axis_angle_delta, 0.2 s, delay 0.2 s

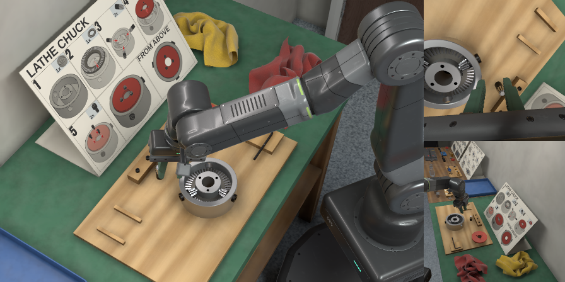R 525 -195 98, 19 -10 -98, 95 -25 21, 28. Camera 715 489 1147, -23 -55 -80, -92 39 -1

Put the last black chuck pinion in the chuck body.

position: -0.6 -2.5 0.0; rotation: -0.32 -0.02 0.95 46.4
